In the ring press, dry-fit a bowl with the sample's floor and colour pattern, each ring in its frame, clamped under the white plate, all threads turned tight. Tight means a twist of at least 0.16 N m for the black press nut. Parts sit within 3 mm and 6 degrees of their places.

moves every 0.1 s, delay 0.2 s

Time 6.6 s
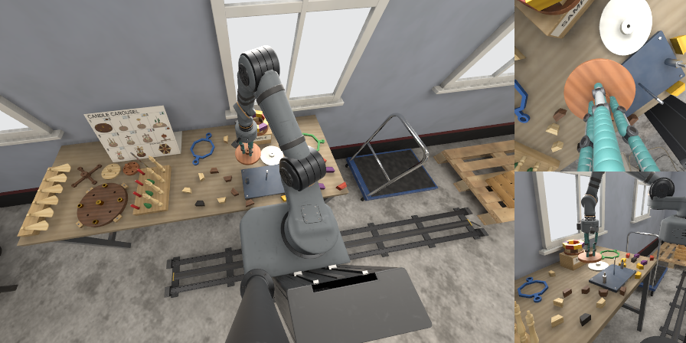C562 R485690384499600501599501515031e498565363

R539489461
R536496463e524490489
R531502469e520496492
R523507479e513505498
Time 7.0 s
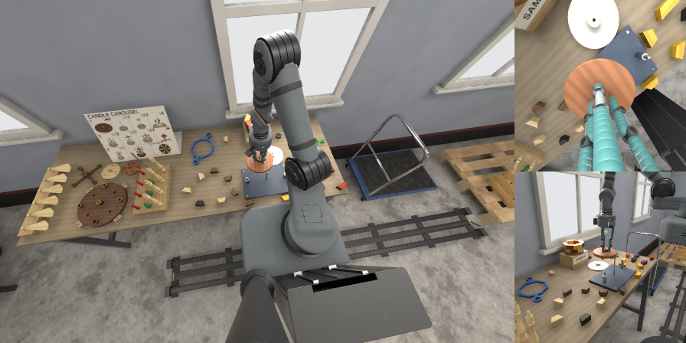C562 R499684370499600501599501515031e508553356

R513510488499500499500
R505507494
Re507503494
hold
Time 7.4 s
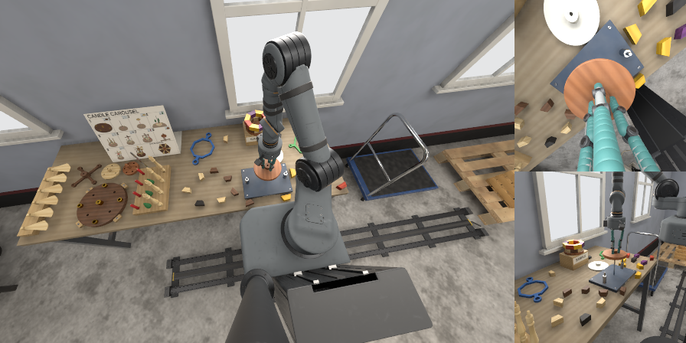C562 R509687359500600500599500514031e513554354

hold
hold
R499500501
hold
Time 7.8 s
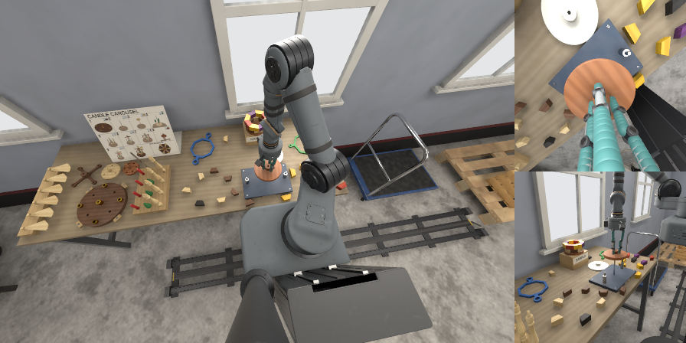C562 R509687359500600500599500515031e514555353

R500501499
R499503499
R498505499
R498505500
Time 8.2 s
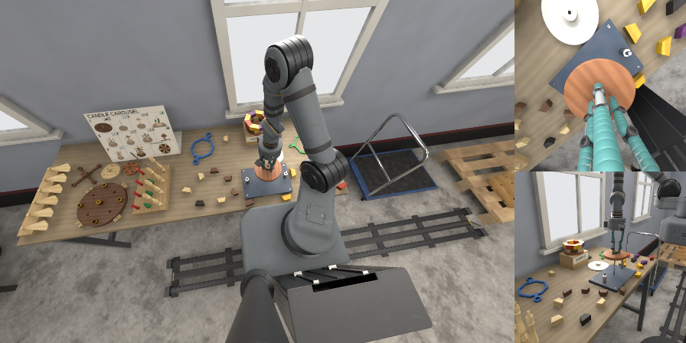C562 R509687359500600500599500515031e514555353

R499504500
R500504501
R500504501500500499500
R499504500501500497500
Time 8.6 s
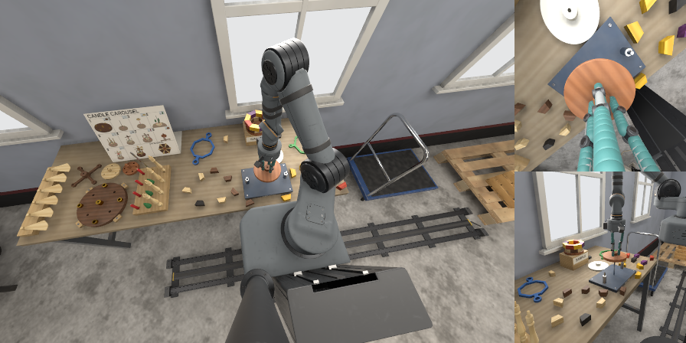C562 R509689359500600500599500515031e513557354

R498504499
R498505499501500497500
R499505500
R499505500
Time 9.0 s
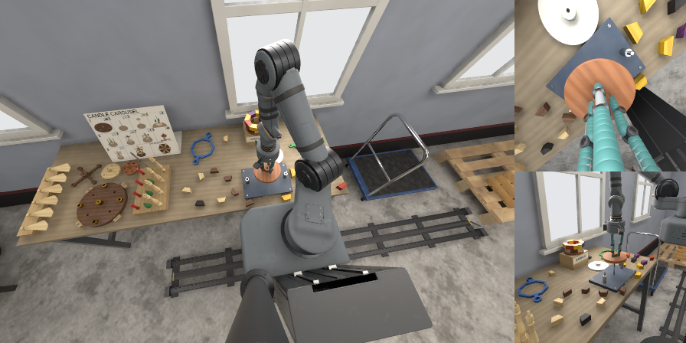C562 R509691359503600501599497514031e509558356

R499505500
R499504500
R500505500
R500505500
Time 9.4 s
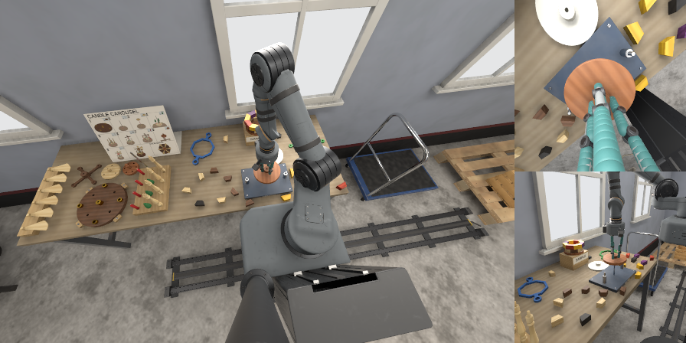C562 R508694359504600501599496514031e506561358

R500505500500500501500
R500504500
R500504500
R500505500
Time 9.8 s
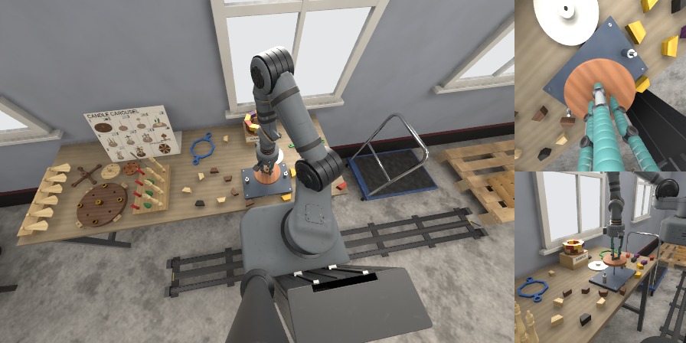C562 R509696359503600501599497514031e506563359

R500505500500500501500
R500504500
R500502500499500501500
Re506500493
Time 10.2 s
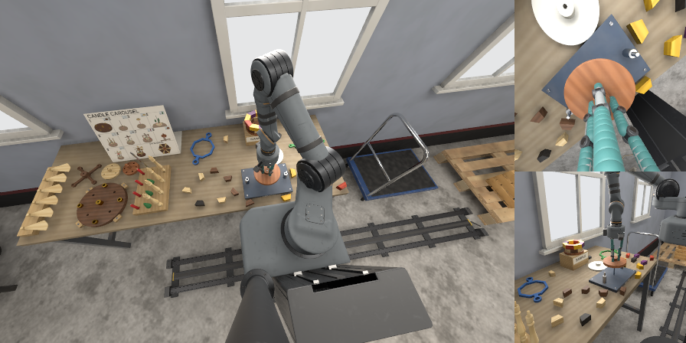C562 R509698359502600501599498514031e506565360

Re505500492
Re503499492
Re503499493
Re503499493
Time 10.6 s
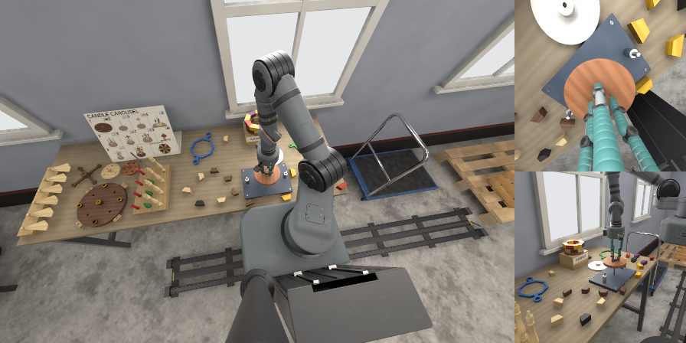C562 R509699359502600500599498514031e507566360

R500502500
R500511500500500501500
R499522500500500502500
R499532500
R500536500
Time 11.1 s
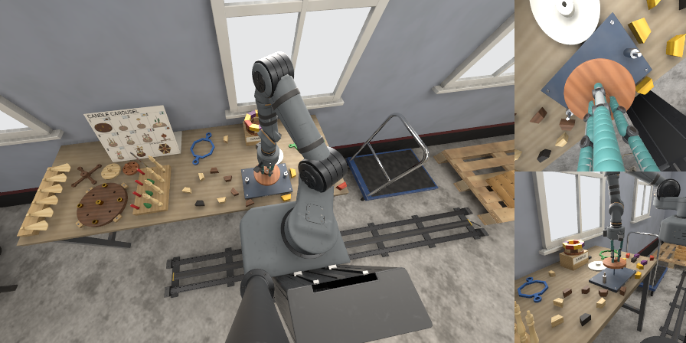C562 R509701359501600500599499514031e507568361

R500533500e497534502
R500524500
R500513500
R500506500
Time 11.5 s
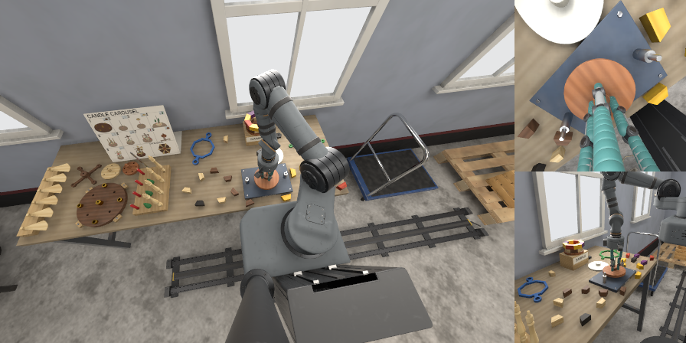C562 R509714359500600500599500514031e505583365

R499503500
R500502500
hold
hold
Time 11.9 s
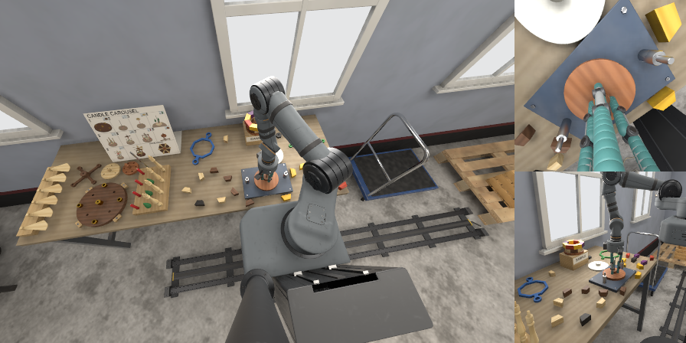C562 R509719359500600500599500514031e504587366

R500500500
hold
hold
hold
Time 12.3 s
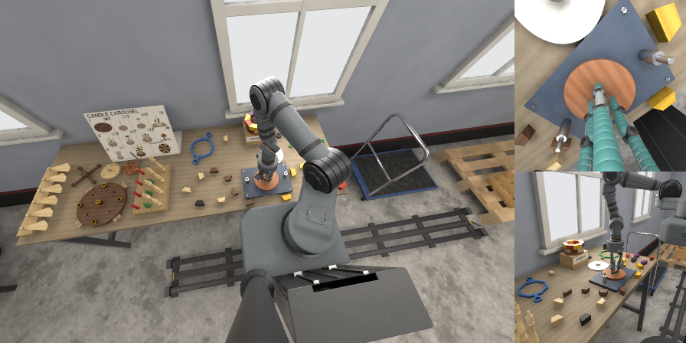C562 R509719359500600500599500514031e504587365

R500500500500500500511
hold
hold
hold
R500499500
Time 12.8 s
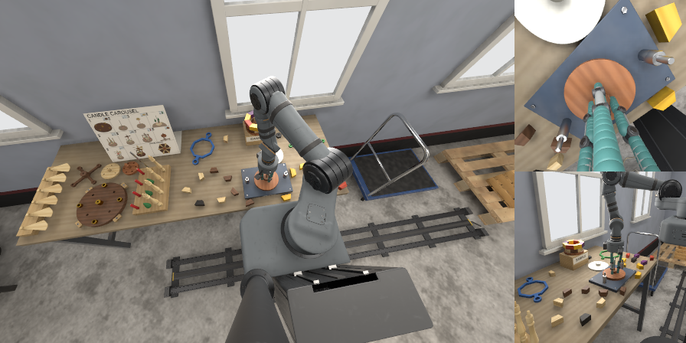C562 R509719359500600500599500514033e505587366

R500493500
R501485501500500500494
R502475504500497500500
R503468508500494500500
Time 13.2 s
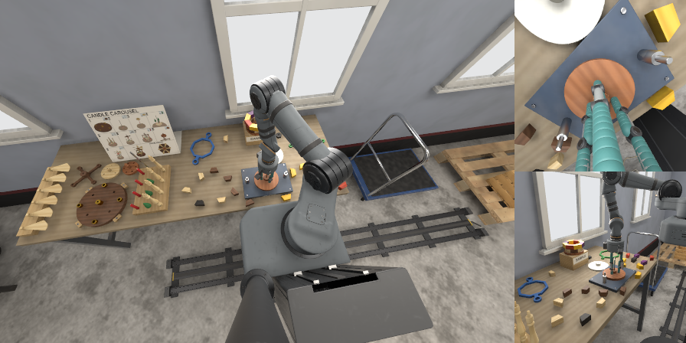C562 R509718359500600500599500514042e505585365

R502467512500492500500
R499469515499491500500
R495472519499490500500
R491476524500489500500e510480492
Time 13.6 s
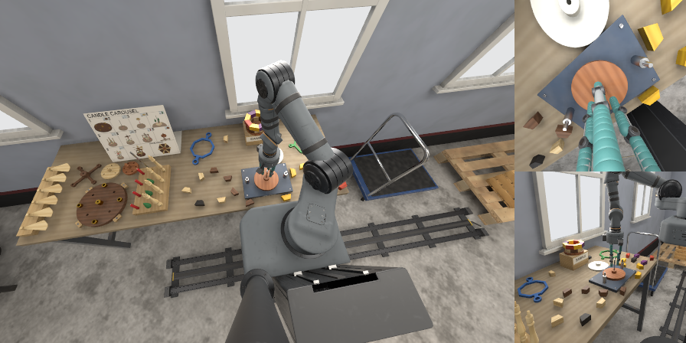C562 R510707362500600501598500520036e510572363

R487482527500489500500e507487494
R484487529499488500500e502496500
R481493532500486500500
R477499535500485500500
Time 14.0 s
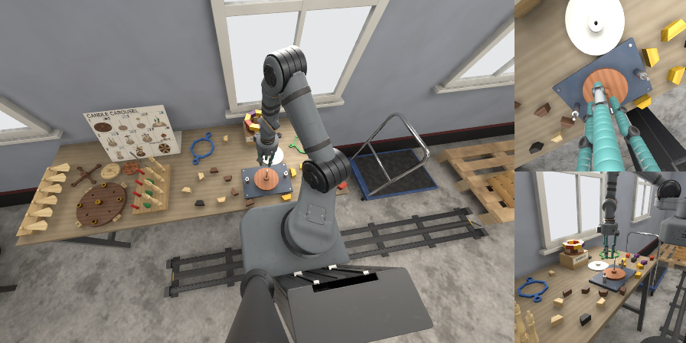C562 R506694372500600500593500537036e515563360

R474505536500484500500
R472510536501483500500
R469515536501482500500
R467519536501482500500
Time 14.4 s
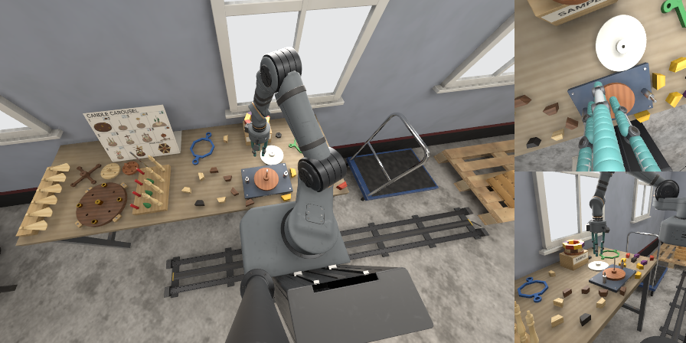C562 R498692385500600499584501554036e511567364

R466523535501483501500
R466526532501484501500
R468527526502487501500
R470526519502489501500
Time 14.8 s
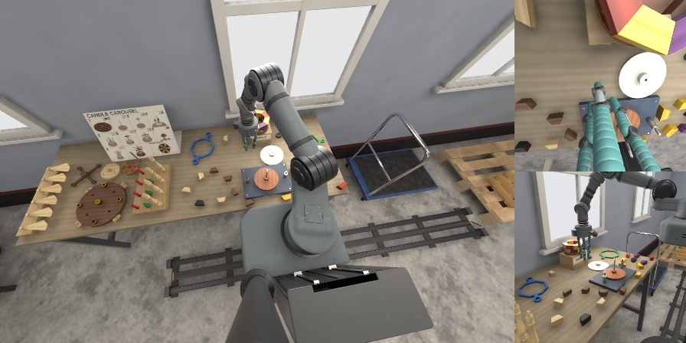C562 R483700402500600499565501576036e502581371

R474524511501492501500
R478523504501495500500
R487521501
R495517500
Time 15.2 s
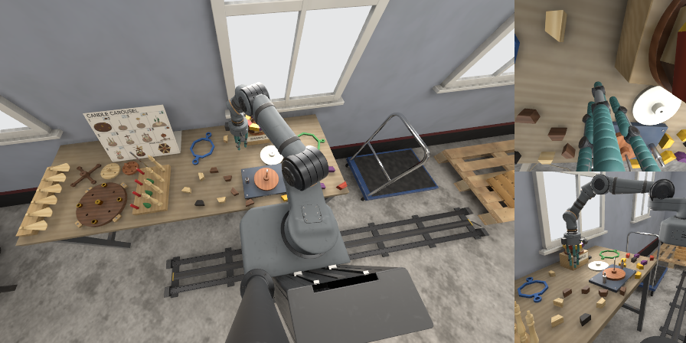C562 R471711411500600499551501586036e493599373

R500510501
hold
R500500501501500501500
hold
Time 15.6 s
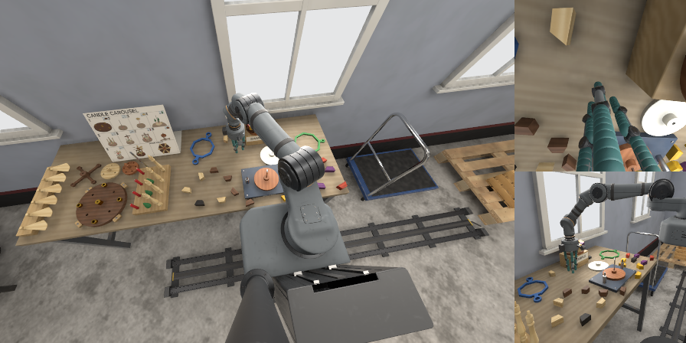C562 R467719411501600499549500587036e490607373

hold
B500501500
B500507500
B500520500
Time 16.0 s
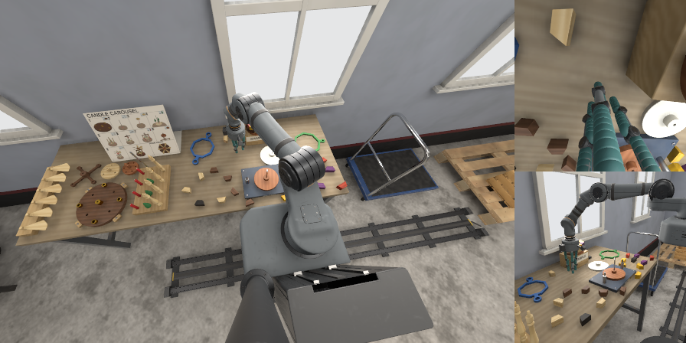C562 R467719411500600500549500587036e491606373

B500534500
B500547500
B500555499
B500560499
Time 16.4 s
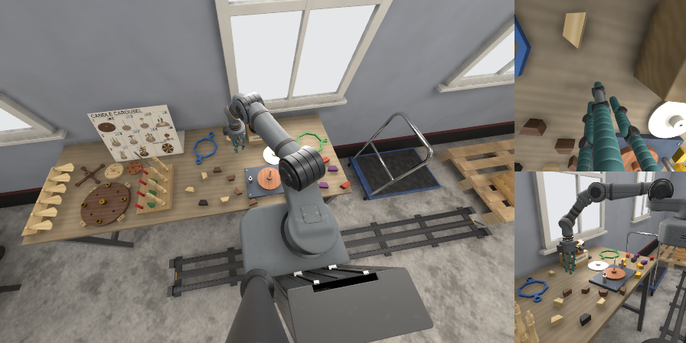C562 R467719411499600500549500587036e490606373

B499560500
B499557500
B500550499
B500541499
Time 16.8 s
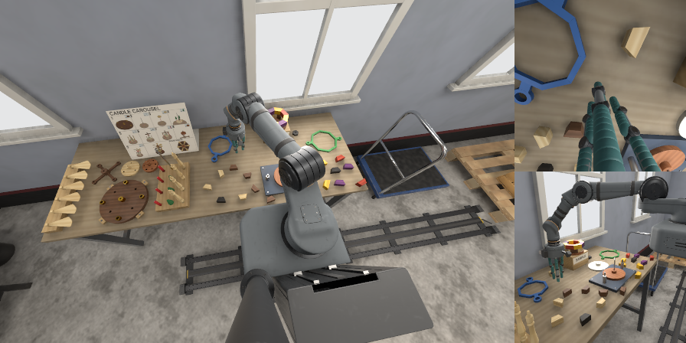C562 R467719411500600500549500587036e491606373

B500528500
B500514500
hold
hold
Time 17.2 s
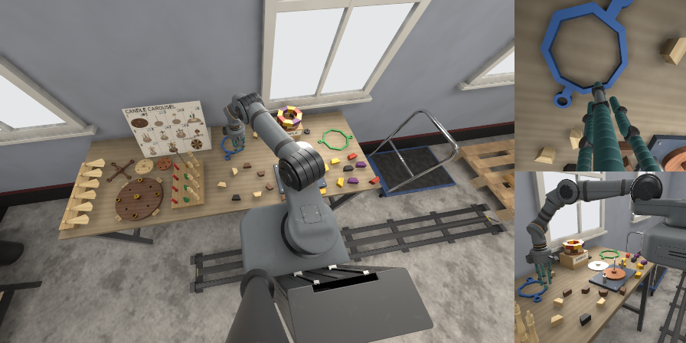C562 R468719411500600500549500587036e492606373

hold
hold
hold
hold
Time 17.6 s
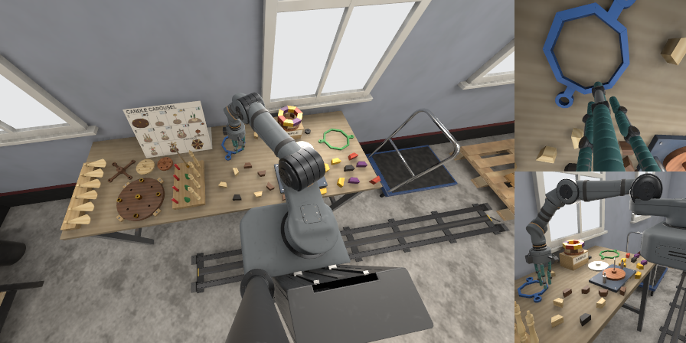C562 R467719411500600500549500587036e490606373

hold
R500501500
R499509501
R498517501
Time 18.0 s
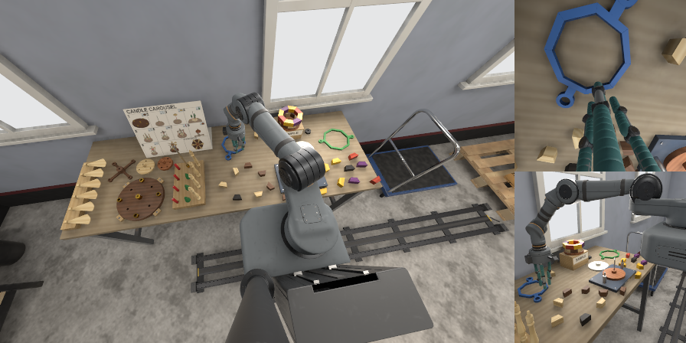C562 R467719411500600500549500587036e491606373

R499518501
R499514501
R500507501
R500502500
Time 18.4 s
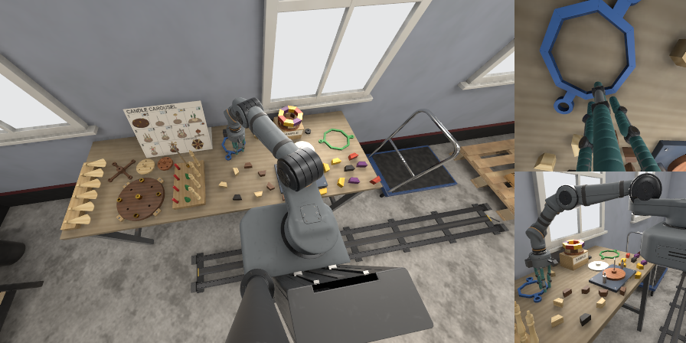C562 R467724411500600500549500587036e490612373

hold
R500500500500499500464
hold
R500500500500500500500
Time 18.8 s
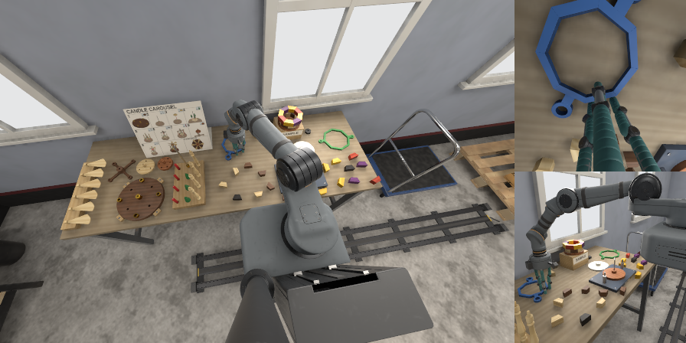C562 R467726411500600500549500587036e490614373

hold
hold
hold
hold
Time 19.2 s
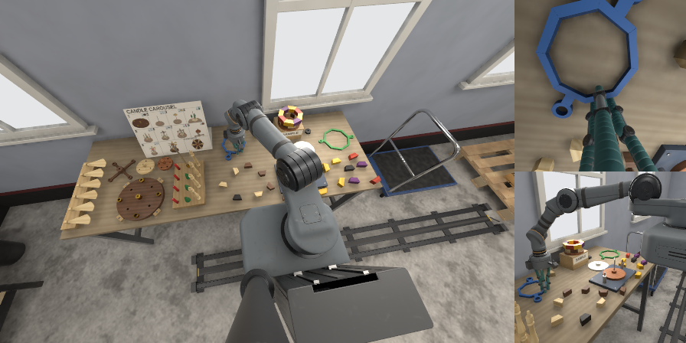C562 R467726411500600500549500587021e490614373

hold
hold
hold
R501490499500501500500
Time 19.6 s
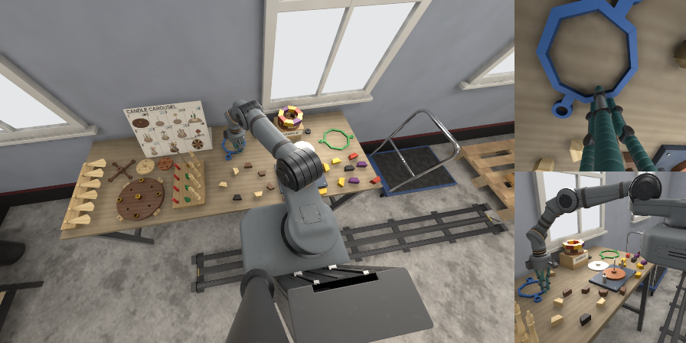C562 R467726411500600500549500587019e490614373

R502480498500502500500
R507473496500503500500
R513471491499505500500
R521470486499508500500
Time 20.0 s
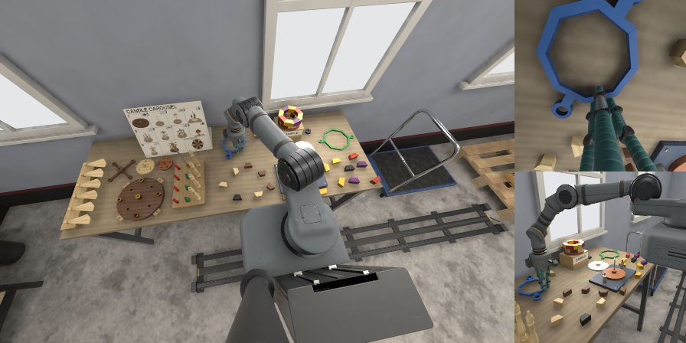C562 R467722411500600501550500587019e491609373

R527470481499510499500
R534469476499513499500
R540469472499516500500
R545471469499518500500
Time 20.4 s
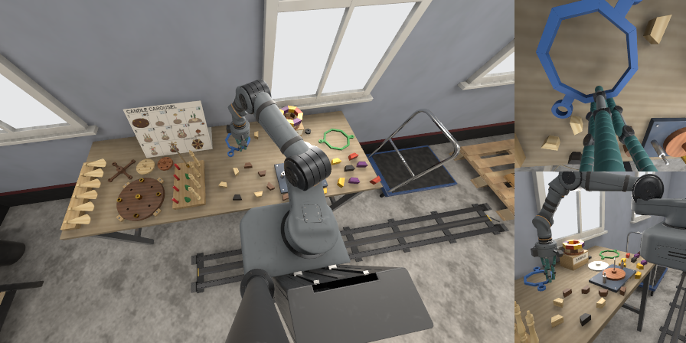C562 R474711406500600501557500582019e496591372

R549473466499520499500
R550476465499522499500
R551479465498522499500
R552483464498522499500
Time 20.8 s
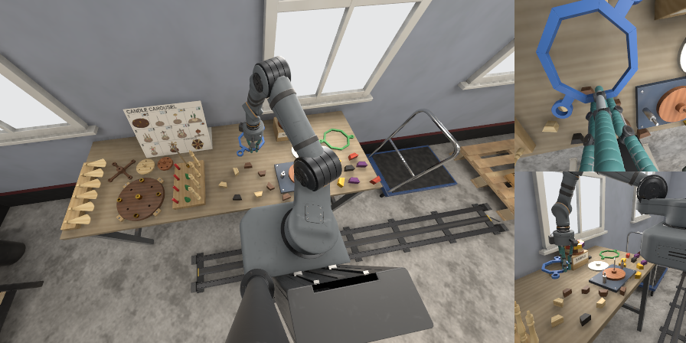C562 R494696392500600501578500563019e509571366

R552486464499522500500
R553490463499522500500
R552494463499521499500
R548500466499518499500
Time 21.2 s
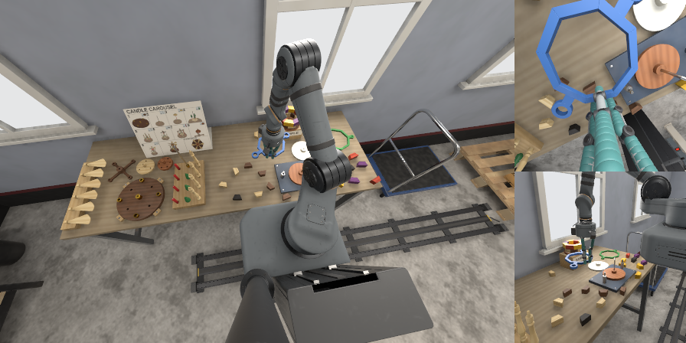C562 R516689376499600501594500533019e524559360

R543505470499515499500
R537511474499512500500
R532515478500510500500
R524520483500508499500
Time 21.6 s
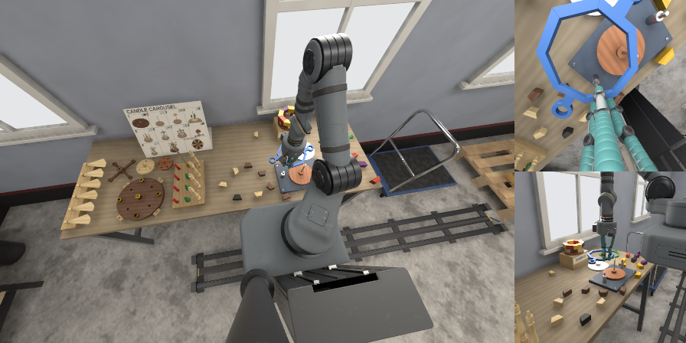C562 R537688362500600500600500506019e539556357

R518523487500506499500
R511528493500505499500
R505531496500503500500
R502529498e501526484
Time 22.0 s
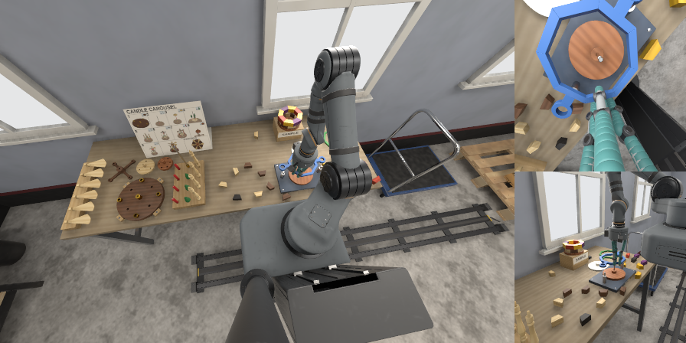C562 R548697354500600500600500493019e548565362

R501523499
R500513497
Re509502458
R499500502
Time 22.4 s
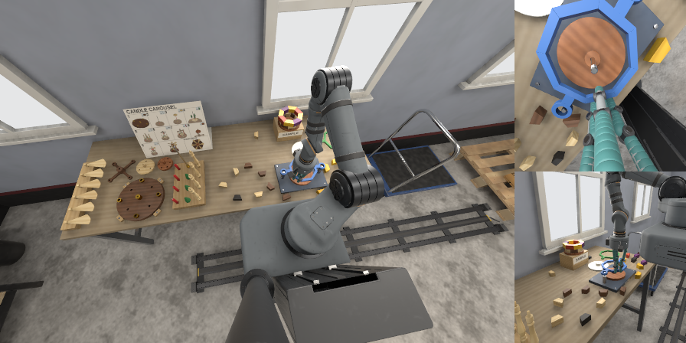C562 R550709353500600500600500491019e549577361

hold
Re508497459
Re508497459
Re508497459
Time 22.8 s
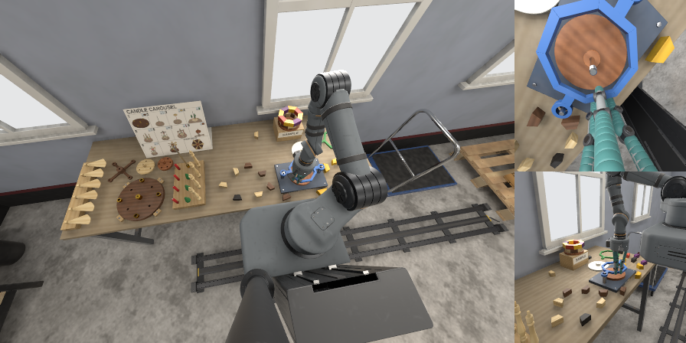C562 R550710352500600500600500491019e549578360

Re508497459
Re508497459
R500499500
hold
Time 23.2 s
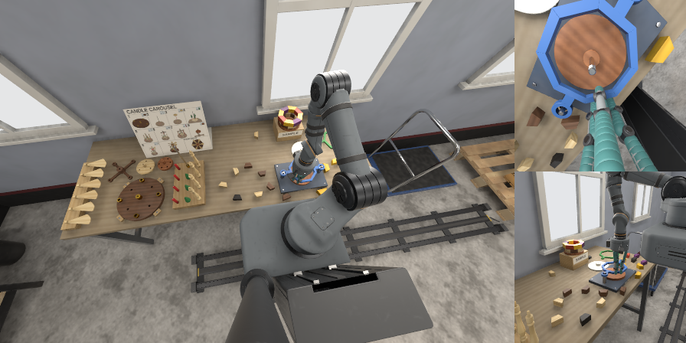C562 R550710352500600500600500491019e549578360

hold
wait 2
R500501500500501499500
R500503500
R500503500
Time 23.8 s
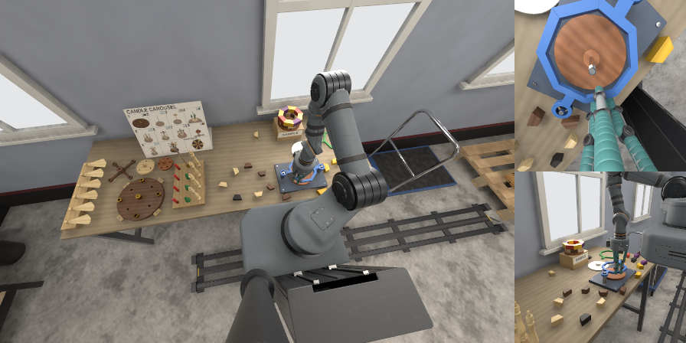C562 R550710352500600500600500491019e549578361

R500502500
R501502500
R500503500
R500504500
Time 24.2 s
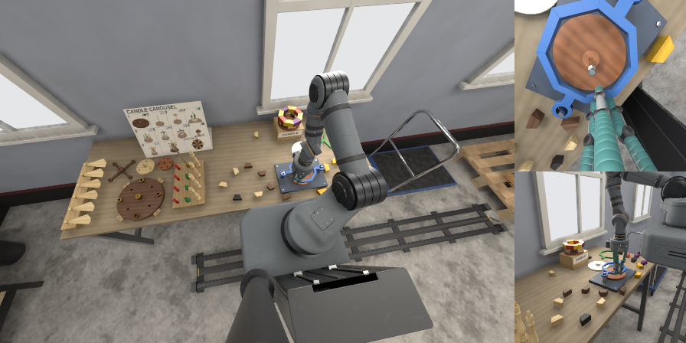C562 R550711352500600500599500490019e548579361

R500504500
R500504500
R500505500
R500505501
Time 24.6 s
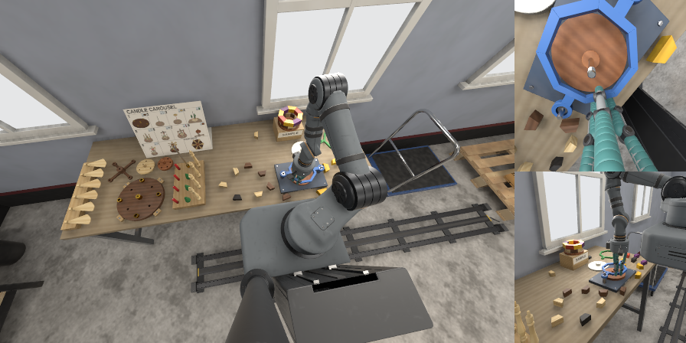C562 R550713352500600500599500490019e548581362

R500504501
R500504500
R500505500
R500505500
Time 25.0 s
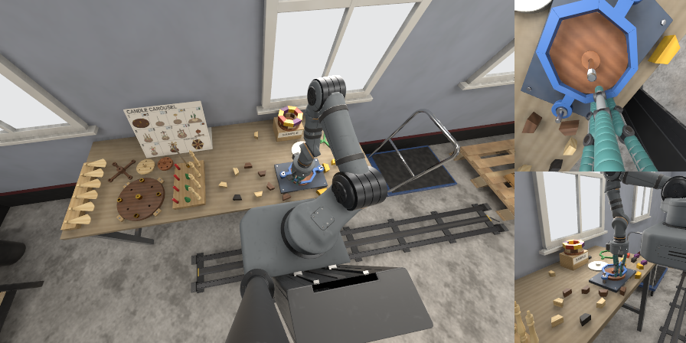C562 R550715352500600500599500490019e548583362

R500505500
R500505500
R500504500
R500503500
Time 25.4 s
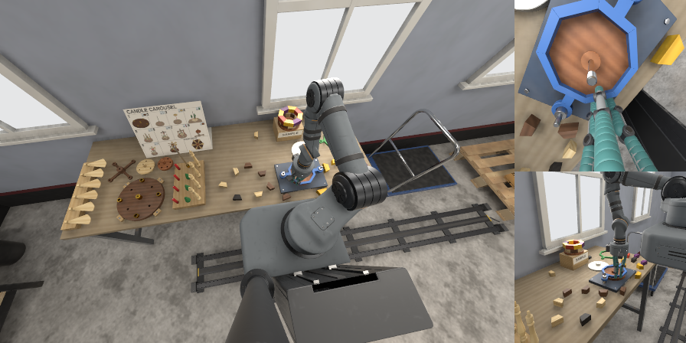C562 R550717352500600500599500490019e548586363

R500503500
hold
hold
R500500501500500500500
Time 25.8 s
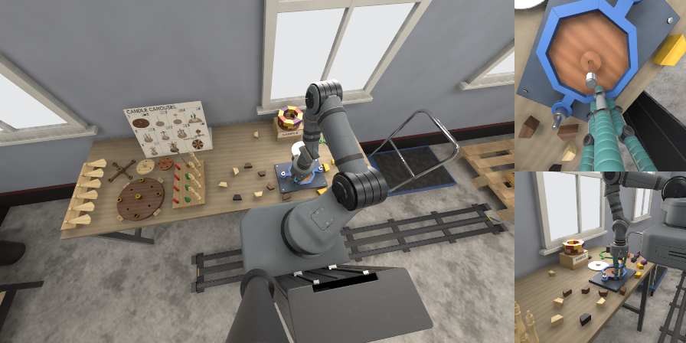C562 R550719353500600501599500490019e548587363

hold
hold
hold
R500500500
hold
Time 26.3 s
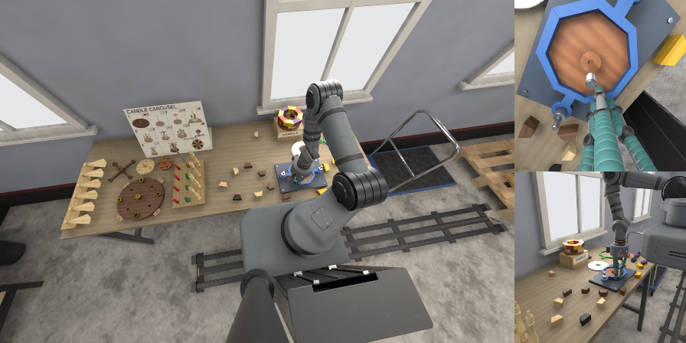C562 R550719353500600500599500490019e548587363

hold
hold
R500500500500500500510
hold
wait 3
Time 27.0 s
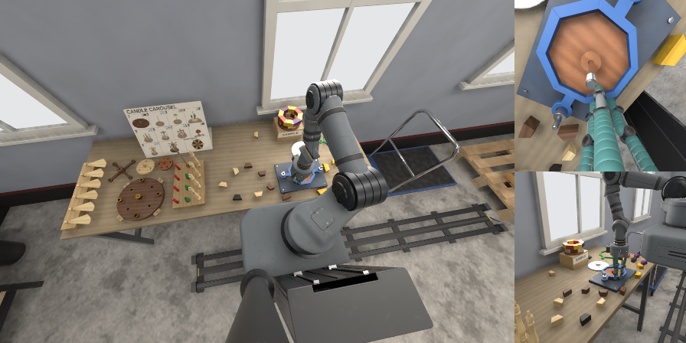C562 R550719353500600500599500490027e548587363

R500496500
R500489500
R493485498499501500500
R483485495499502500521
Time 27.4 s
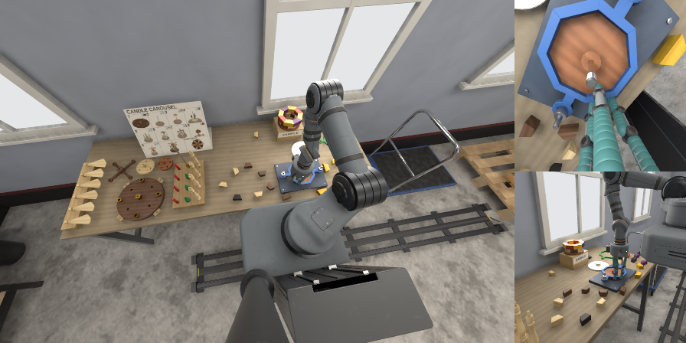C562 R550717352500600500599500490029e548587363

R469487492500503500500
R457490488500505500500
R448493486500507500500e443493475
R445497485500509500500e442495471
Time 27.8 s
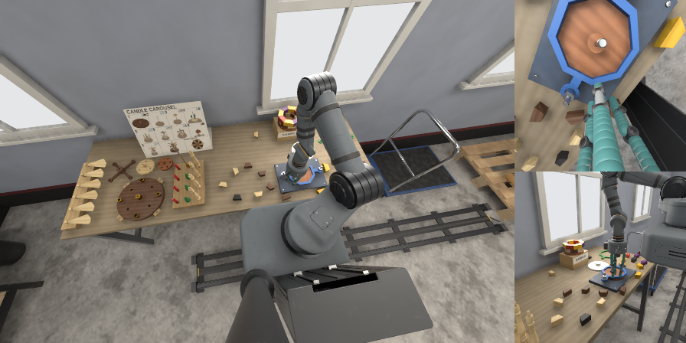C562 R540711350500600500599500486037e539580361

R445500484500509500500e443499472
R445504485500508500500
R450507487500507501500
R458510488499506501500
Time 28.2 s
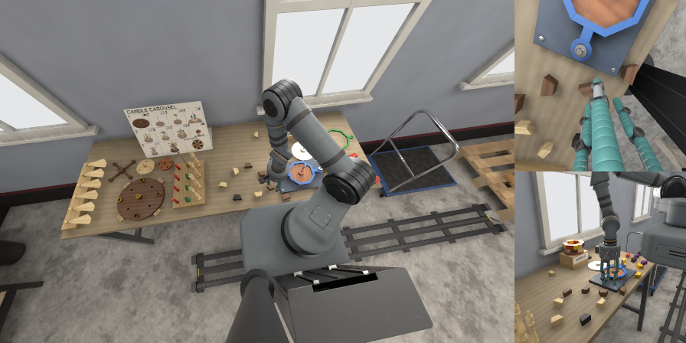C562 R516710343501600500596499474050e513578350

R470512491
R481512495500502501500
R491509498
hold
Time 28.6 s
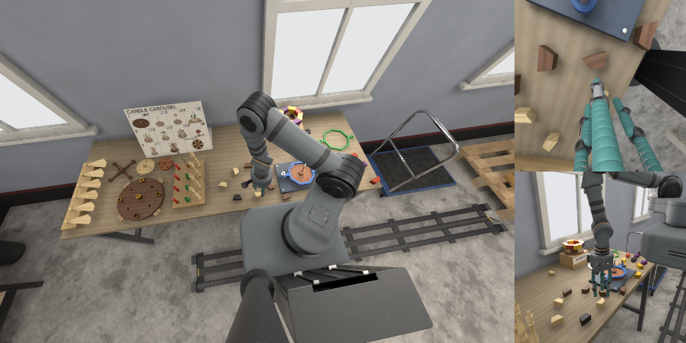C562 R500715338501600500594499467050e497582342

R500501500
hold
hold
hold
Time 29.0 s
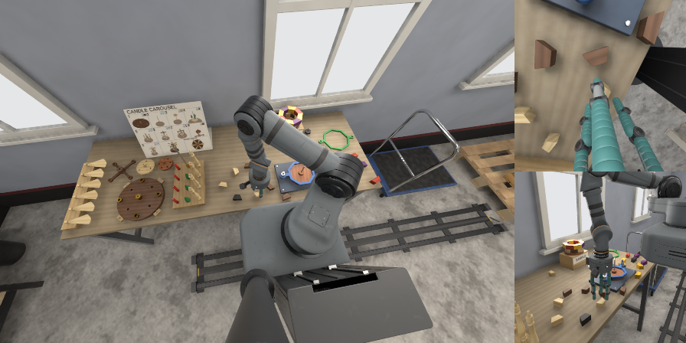C562 R498717338500600500594500466050e494584341

hold
hold
R500501500
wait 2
R499501500
R498507499
R496514498
